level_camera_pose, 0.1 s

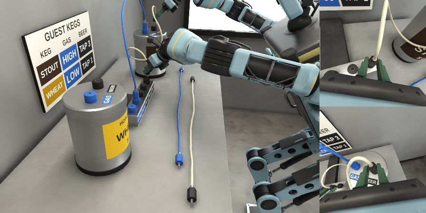R -16 244 1324, -70 71 12, 18 1 98, 24. L -52 426 1039, -55 72 43, 62 0 78, 24. Base. Camera 546, 0 51 86, 100 -1 0
R496561581430571512518501598024 L487606510445572543562500578024 B500500500

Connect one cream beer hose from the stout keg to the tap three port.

R495563581430571512518501598000 L486609511445571544562500578000
